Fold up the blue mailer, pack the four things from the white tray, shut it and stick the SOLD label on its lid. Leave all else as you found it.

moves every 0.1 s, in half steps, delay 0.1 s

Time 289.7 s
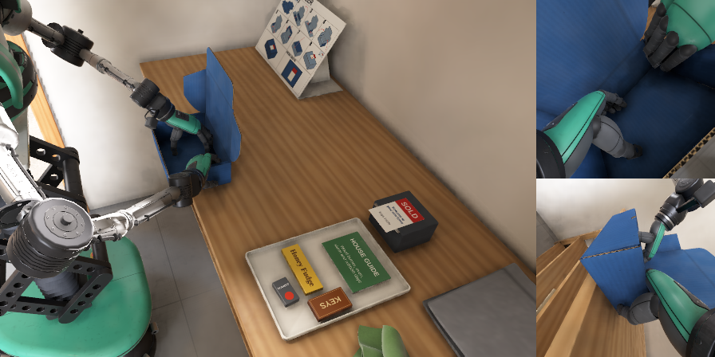C544 R471697450551576541465475590008t517536624i521558624m504560626r488564622l475567610e424626343 L452698483501600500401501485082t516500625i521404626m504402625r487403621l472403606e362645535

R499468496501496508500t500498500i500502500m500501500r500502500l499502500 L491536503
R494448494498492520500t500497500i500502500m500501500r500502500l500502500e520450489
R489434491495488529500t500496500i500504500m500503499r500504500l499503500e522438489 L489536504
R490430489495490535500t499490500i500512500m500510498r500509499l499506499e515446489
R493436485496496539500t499485500i500516501m501515498r500511499l498509499
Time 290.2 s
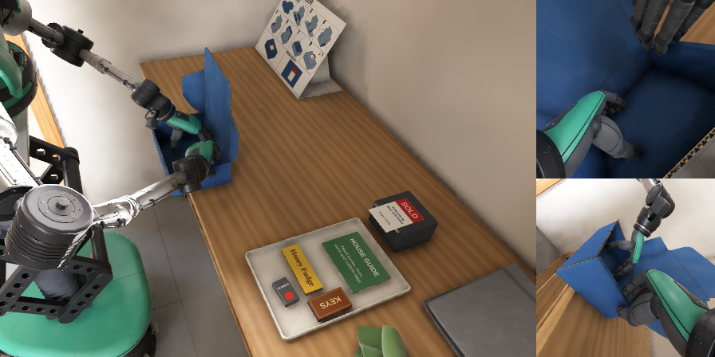C544 R470683448537583542463471588016t516533624i521562625m503564626r487568622l475571610e428616340 L453698483501600500401501485082t516501624i521405626m504403624r487403621l472403606e362645534

R499456484502504537500t499481500i500519501m501516499r500513500l498512499
R508474480506514532500t499484500i500514500m500512500r500512500l499511500
R510488480510520530500i500507500r500507500
R513492481511524528500r500502500l500503500
R513494481511524528500m500501500
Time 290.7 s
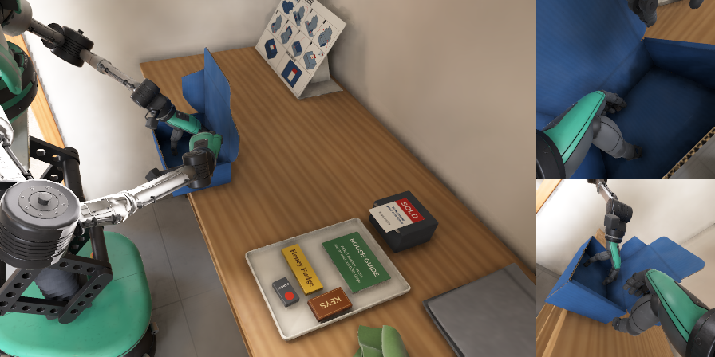C544 R469674443514588545483458589057t515511624i521584625m504583625r487585622l473586609e426610337 L453698483501600500401501485082t516501624i521404626m504403624r487403621l472403606e362646535

R515492480511524528500i500499500
R513492481511522528500e483502487
R513494481509522528500e478506484
R513494481509524528500e479506486
R513492481511524526500e481504487
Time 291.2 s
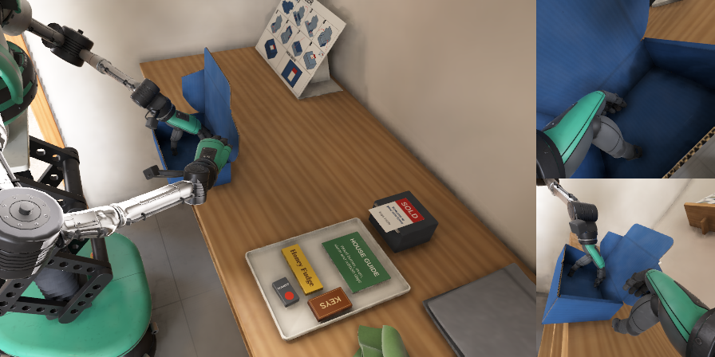C544 R472671438502585552516448584058t515510624i521583625m504583625r487584622l473586609e422610333 L453698483501600500401501485082t516501624i521405626m504403624r487403621l472403606e362645534

R513492481511522526500e480502485
R513494481511522526500e481502487
R513492481511524528500e481500487
R513492481511524528500e479504488
R513494481511524526500e475510487
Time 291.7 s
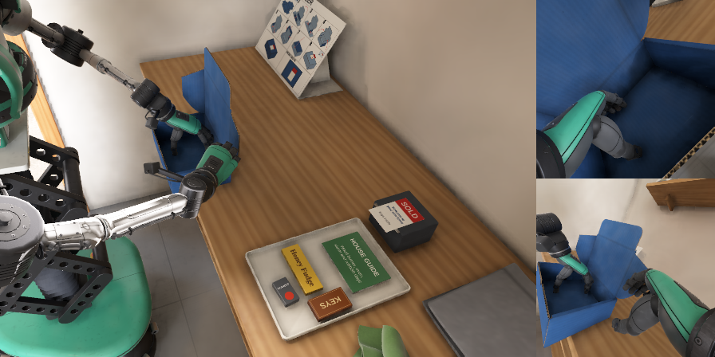C544 R474668432494579561547448571058t515510624i521583625m504583625r487584622l473586609e416611329 L453698483501600500401501485082t516501624i521404626m504403624r487403621l472403606e362645534

R513494481509524527500e475508487
R511494482509522528500e477506489
R513494483511522528500e478508490
R515494487511524526500e480506492
R516496491511524526500e484508495
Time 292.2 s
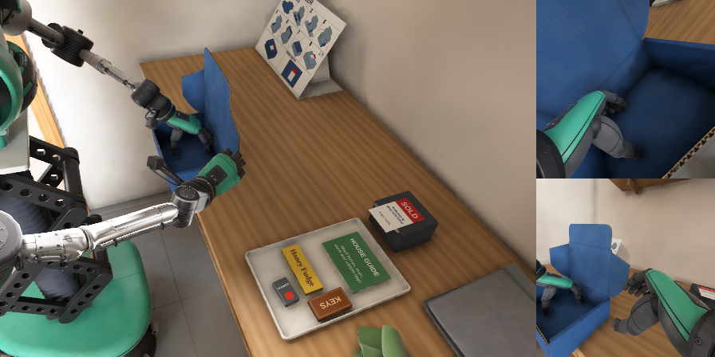C544 R477666427489570571573457553058t515510624i521583625m504583625r487584622l473586609e410613326 L453698483501600500401501485082t516501625i521404626m504403624r487403621l472403606e362645534

R519498500511522528500e492514501
R524500509511524528500e499516504
R527504516511524526500e507514508
R530504520511524526500e514510510
R530504522509524528500e521504512
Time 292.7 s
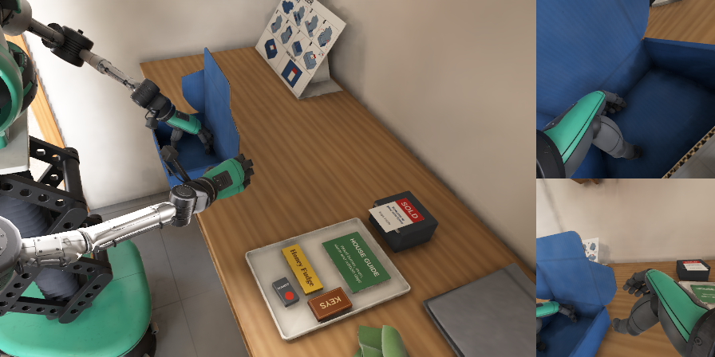C544 R482665428490559580591474531058t515510624i521583625m504583625r487584622l473586609e409616327 L453698483501600500401501485082t516501625i521404626m504403624r487403621l472403606e362645534

R528506522509524528500
R527502523511522526500
R525504523510522524500
R515504531509518520500
R494500546504512513500
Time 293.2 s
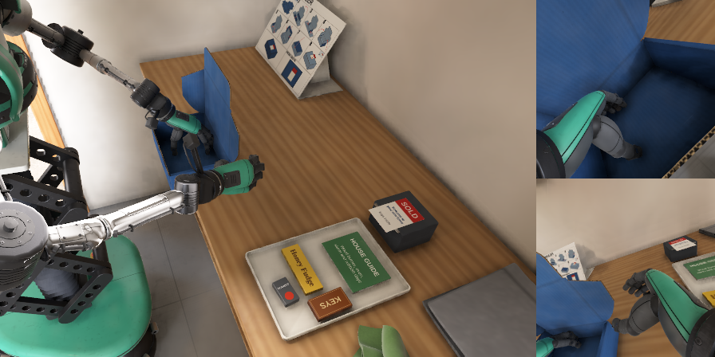C544 R489666435494548587599495509058t515510624i521583625m504583625r487584622l473586609e416615330 L453698483501600500401501485082t516501625i521404626m504403624r487403621l472403606e362646535

R475500557500506506500e536478520
R456500540499502503500e517480507
R441502518e495484491
R435502501
R437502495500500500500
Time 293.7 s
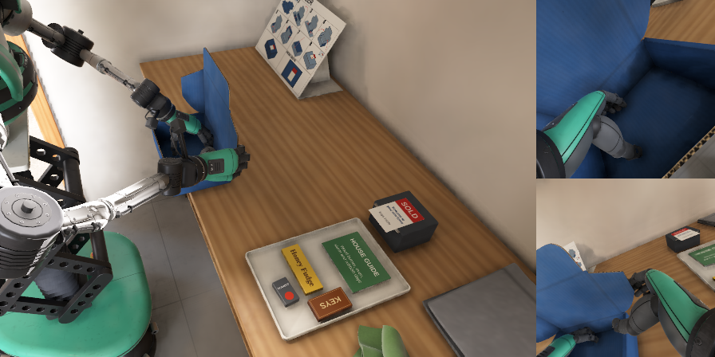C544 R478665444496547588600500505059t515510624i521583625m504584625r487584622l473586609e422610333 L453698483501600500401501485082t516501625i521404626m504403624r487403621l472403606e362646534

R437502508
R439502526
R449502542500506500500m501497500
R458500556500514500500i501496500
R472502568501522502500i501495500
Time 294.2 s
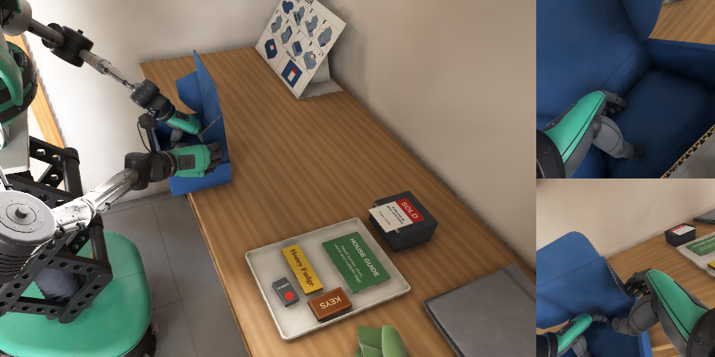C544 R463665448501547588600499500060t515510624i520588625m504583625r487584622l473586609e419609331 L452698483501600500401501485082t515501625i521404626m504403625r487403621l472403606e362646535

R486502572501526502500i502493500
R504502568498526501500i501493500m499501500
R520502561498524501500
R530502553500520500500
R532502546500516500500
